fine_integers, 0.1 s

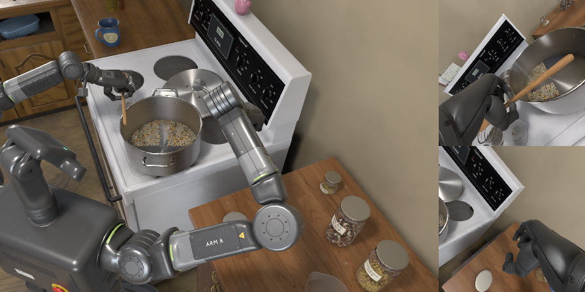R 425 -327 340, 0 0 -100, 91 -42 0, 17, tips 17 24 107, 17 70 108, 6 44 74, -10 40 66, -22 39 60. L 562 140 189, 21 -11 -97, -55 80 -21, 1, tips 18 -34 106, 19 -55 108, 6 -45 63, -10 -43 56, -22 -42 50. Camera -290 -473 1112, 63 18 -76, 34 -94 6
42520,-32742,34026,26458,16858,0,1745,1737,2415,10670,1697,6959,10762,645,4360,7432,-1008,4035,6578,-2161,3903,5981,56174,13989,18883,-8975,28218,-2540,63,1796,-3436,10613,1913,-5533,10770,623,-4465,6284,-1026,-4286,5597,-2202,-4175,5048

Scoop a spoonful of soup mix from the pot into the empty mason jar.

42526,-32737,34025,26459,16857,9,1699,1736,2423,10669,1674,7017,10753,646,4362,7443,-1010,4033,6585,-2135,3907,5990,56225,14001,19032,-9044,28344,-2632,0,1889,-4216,10319,2063,-4668,10248,624,-4467,6276,-1060,-4231,5580,-2163,-4176,5038
